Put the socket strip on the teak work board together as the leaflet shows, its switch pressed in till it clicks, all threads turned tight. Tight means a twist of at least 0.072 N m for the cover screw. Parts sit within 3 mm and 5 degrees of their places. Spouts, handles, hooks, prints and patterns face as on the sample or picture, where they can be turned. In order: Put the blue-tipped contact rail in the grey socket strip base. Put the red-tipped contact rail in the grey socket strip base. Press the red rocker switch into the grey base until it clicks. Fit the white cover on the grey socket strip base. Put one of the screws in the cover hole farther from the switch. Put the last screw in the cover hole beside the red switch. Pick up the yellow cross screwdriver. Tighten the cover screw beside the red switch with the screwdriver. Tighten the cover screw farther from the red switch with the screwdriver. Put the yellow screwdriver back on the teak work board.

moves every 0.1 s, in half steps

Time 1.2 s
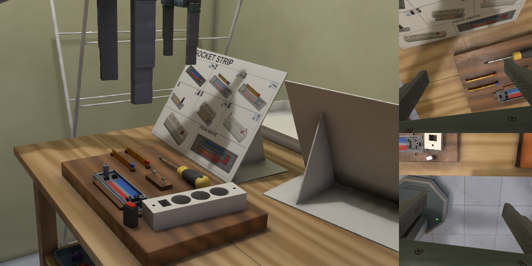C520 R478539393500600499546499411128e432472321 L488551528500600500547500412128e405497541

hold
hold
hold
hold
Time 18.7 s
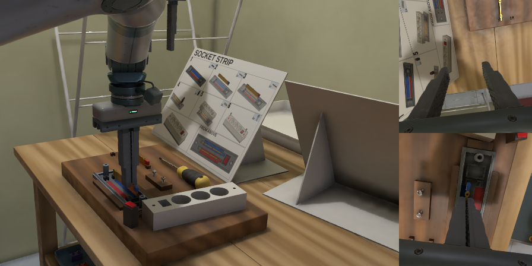C520 R468605459501600499418500442002e475499385 L474549548500600500417500444056e391500560

R500504500
R498504498
R498506498
R498506498
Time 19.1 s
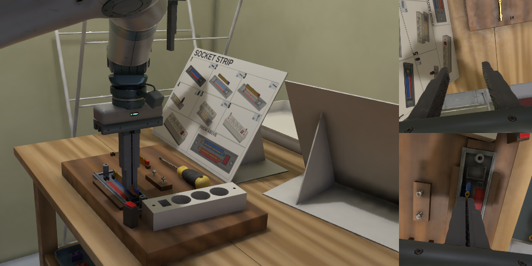C520 R468606459500600500418500442002e476500384 L474549548500600500417500444056e391500561

hold
hold
hold
R498500498500500500510
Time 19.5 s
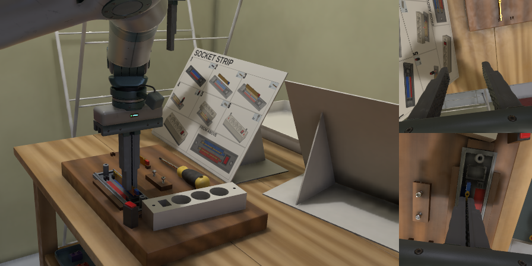C520 R468607459500600500418500442002e476500384 L474549548500600500417500444056e391500561

R498500498500500500508
hold
R498498500
R498492500500500500514
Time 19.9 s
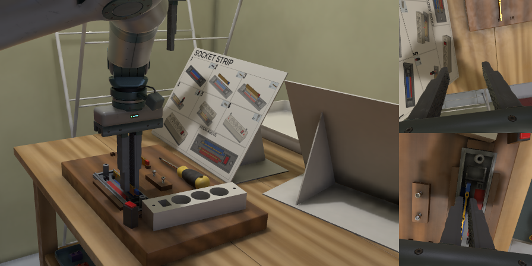C520 R468607459500600500418500442010e476500384 L474549548500600500417500444056e391500560

R498478500e496488504
R500456504
R499430508
R498426532
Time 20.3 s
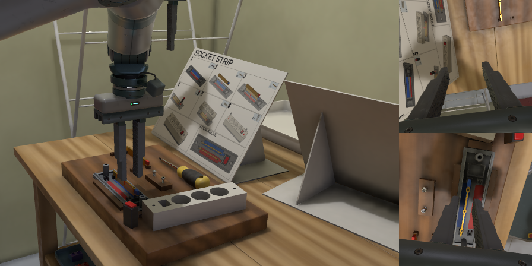C520 R469599460500600500418500442024e475497383 L474549548500600500417500444056e391499561

R498442566
R496468602e491494598
R498486623e490506620
R497494629e488514625
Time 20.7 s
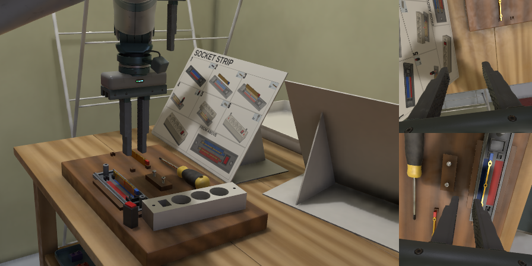C520 R469593477500600500418500442024e472494396 L474549548500600500417500444056e391500560

R497498629e486524623
R497506616e485530613
R496518600502498498500
R498528570
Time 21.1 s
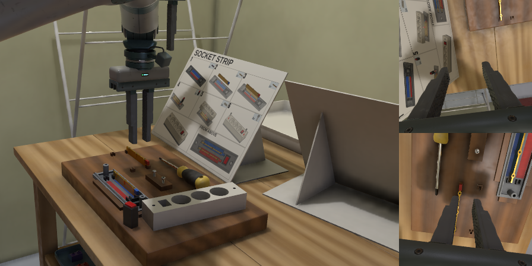C520 R468595497500600499419500442024e470498415 L474549548500600500417500444056e391499561

R499534540
R500526516
R500516502
hold
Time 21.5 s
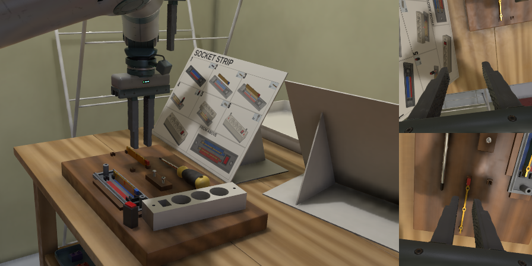C520 R468600501500600500419500442024e469502421 L474549548500600500417500444056e391499561

hold
hold
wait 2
R500498496
hold
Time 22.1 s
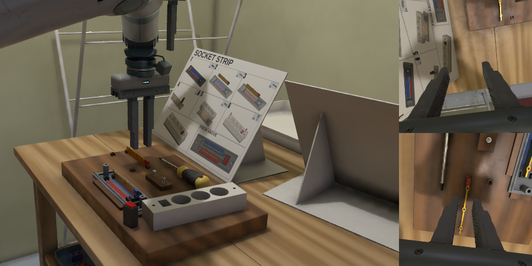C520 R468600501500600500419501442024e470502421 L474549548500600500417500444056e391499561

hold
hold
hold
R498504498
R498512498
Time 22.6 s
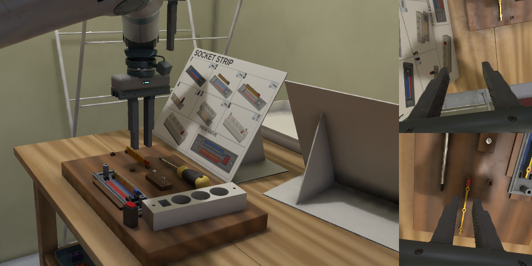C520 R469600501501600500419501442024e470502421 L474549548500600500417500444056e391499561

R498528498500502500500
R498538498
R498538498
R498528498
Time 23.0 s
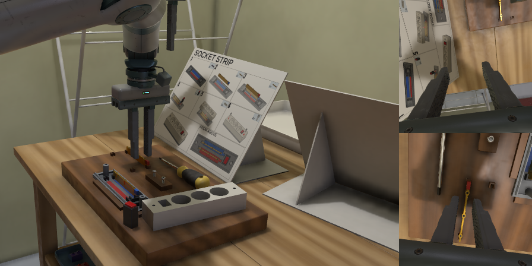C520 R469606501500600500418500442024e470505422 L474549548500600500417500444056e391499561

hold
hold
hold
R498498498500500500476
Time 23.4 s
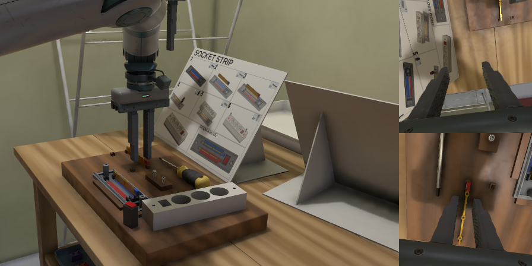C520 R468608501500600500418500442024e471506422 L474549548500600500417500444056e391499561

hold
hold
hold
R498496500
R498484500
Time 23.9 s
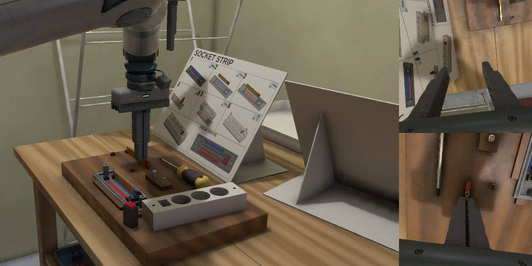C520 R468608500500600500418500442002e471506422 L474549548500600500417500444056e391499561

R498468496
R498444486
R496430467e496456465
R494440433
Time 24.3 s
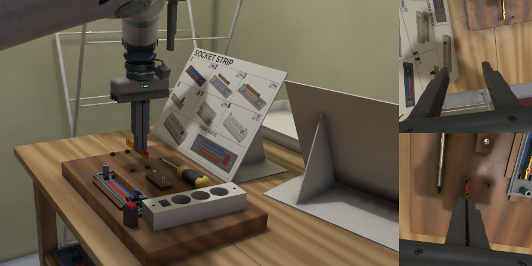C520 R468600499501600500418501442002e470501419 L474549548500600500417500444056e391499561

R492464398
R488486376
R487496368
R487498366e511484387
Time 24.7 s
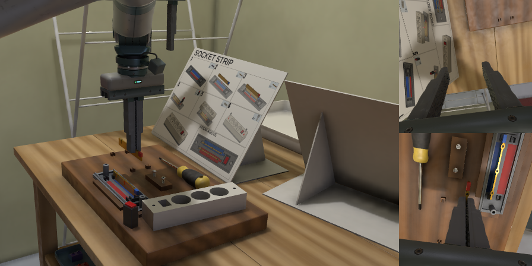C520 R467596480501600501418501442002e472495401 L474549548500600500417500444056e391499561

R485502369e507488388
R487514386e505498406
R488530410
R494538445 L498498500
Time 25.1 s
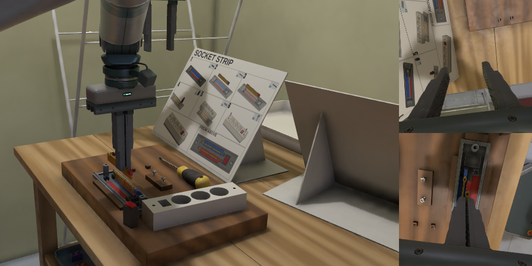C520 R465598460501600501418501442002e473494383 L474549548500600500417500444056e391500561

R497538475
R499526494
hold
hold
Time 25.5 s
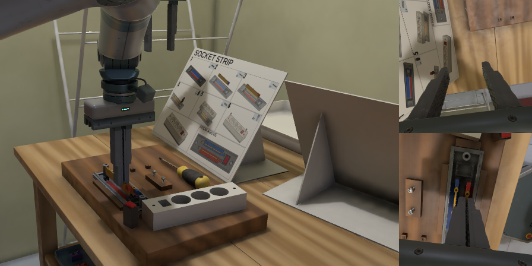C520 R465603457500600500418500442002e474496382 L474549548500600500417500444056e391500560

hold
hold
R498502500498500498500
R498504498496500498500
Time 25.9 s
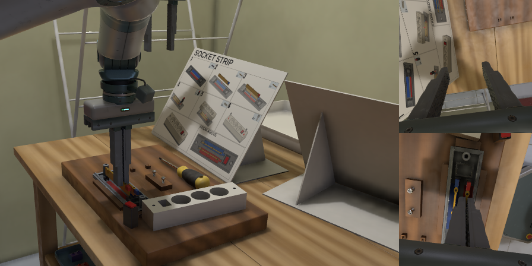C520 R465604456501600500418500442002e474496382 L474549548500600500417500444056e391500561

R498506498496500498500
R498504498
R498502500
R500500500
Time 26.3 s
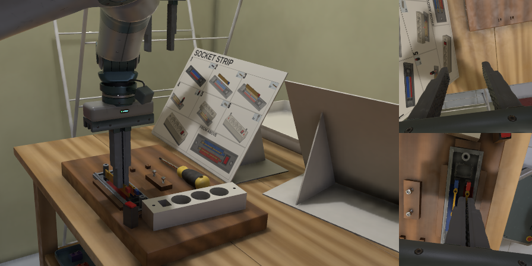C520 R465605456502600498418500442002e474496383 L474549548500600500417500444056e391500561

R498500502
R496502504
R494502503
R494502501502500500500
R498502500504500502500
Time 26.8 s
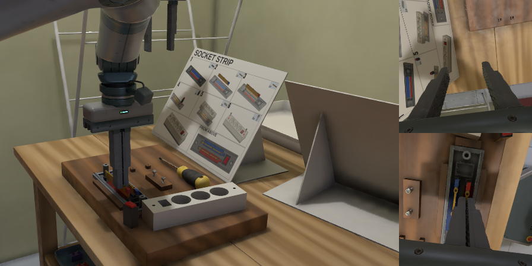C520 R464605457502600498418500442002e475497384 L474549548500600500417500444056e391500560

hold
R498502500
R498504500
R498506498
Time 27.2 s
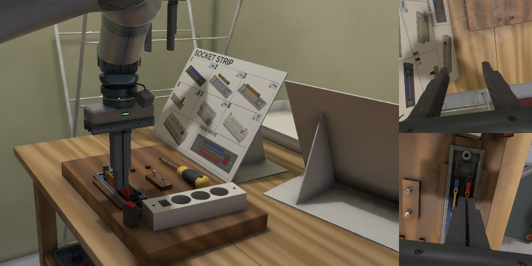C520 R464606457500600500418500442002e475498383 L474549548500600500417500444056e391500561

R498508498
hold
hold
R498502500500500500510
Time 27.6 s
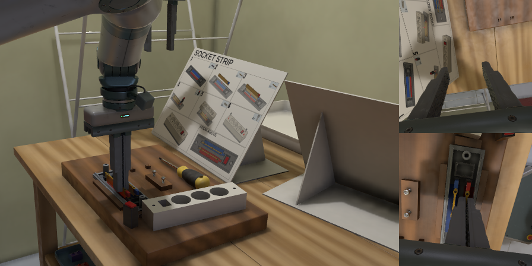C520 R464607457500600500418500442002e475498383 L474549548500600500417500444056e391500561

R498502500500500500508
hold
hold
R498496498
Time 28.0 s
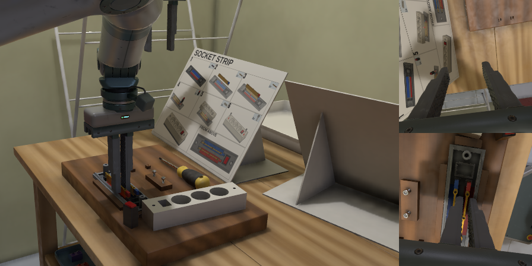C520 R464607457500600500418500442010e475499383 L474549548500600500417500444056e391500560

R498484498
R498466498
R500436496500504500500e486466484
R501416490500512500534e479454473
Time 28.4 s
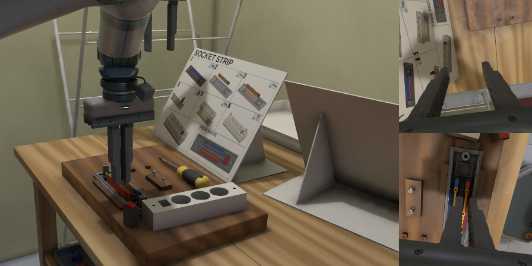C520 R464602456500600500418500443010e474496381 L474549548500600500417500444056e391500561

R507424475500534500500e478458461
R511450457500556500500
R517478444500572500500e497508435
R521492438500578500500
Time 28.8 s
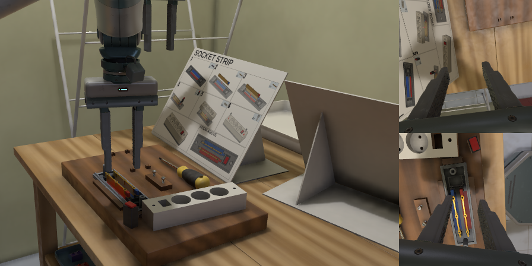C520 R467592449500600500404500473044e471490372 L474549548500600500417500444056e391500561

R521500436500582500500e504530428
R519500436500582500500e502530430
R517498436500582500500e498530429
R519498436500582500500e498538429
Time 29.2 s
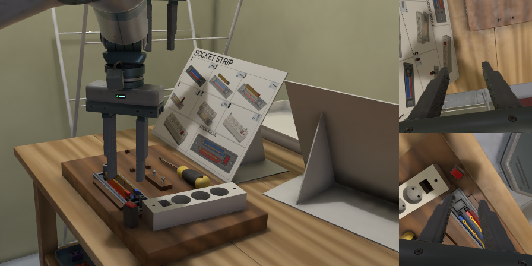C520 R470592439500600500401500516044e471495359 L474549548500600500417500444056e391499561

R519498438500582500500e494532433
R519500442500576500500
R513506455500556500500
R507512473498534500500e501520476
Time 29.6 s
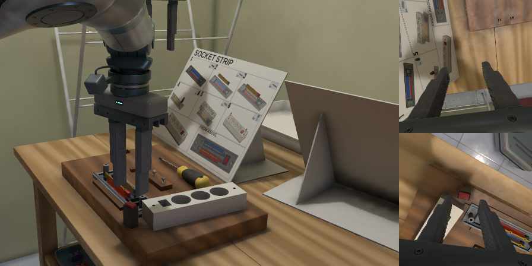C520 R474593429500600501419500558044e469500348 L474549547500600500417500444056e391500561

R501512488498516500500e507520495
R498506498
hold
hold
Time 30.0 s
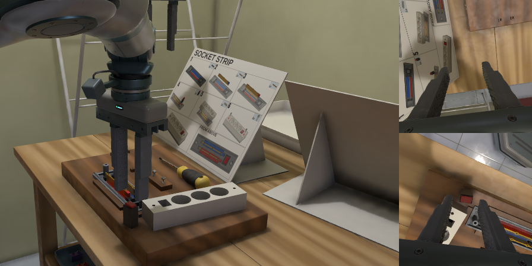C520 R474594428500600500423500564044e470502346 L474549548500600500417500444056e391499561

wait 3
R498498502
hold
hold
R496506502500502500500
R496518502
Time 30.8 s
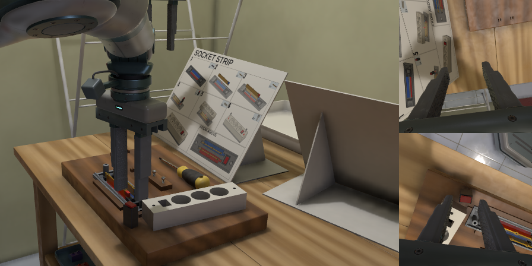C520 R474595428500600500423500564044e470502347 L474549548500600500417500444056e391499561

R496536500500502500500
R496546500500502500500
R498544500
R498534500
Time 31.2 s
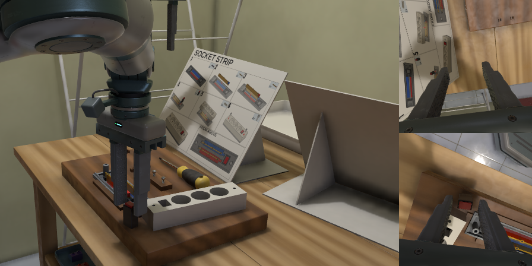C520 R474602428500600500424500565044e472505348 L474549548500600500417500444056e391499561

R498518500
R496506502500500498460
R498500502500500498460
R498498502500500500460
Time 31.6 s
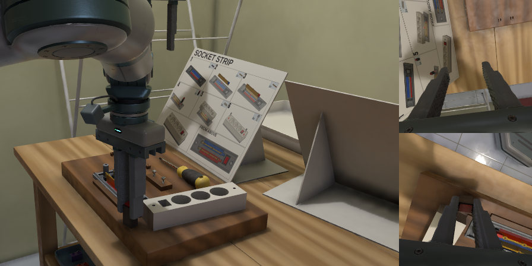C520 R474604428500600500424501565023e472507348 L474549548500600500417500444056e391499561

R498498500500500500490
R498496500500500500490
R498484500500500500490
R498470500
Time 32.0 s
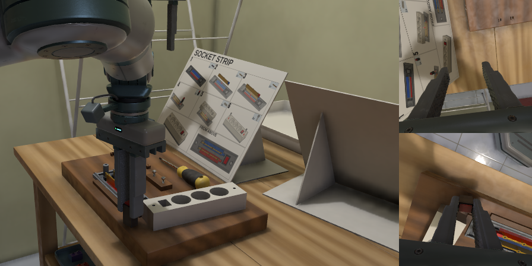C520 R474603428500600500424500565023e472507348 L474549548500600500417500444056e391499561

R498446504500494500500e490474497
R497432508500486500500e488466501
R498438518500466500500e493470511
R499458528500446500500
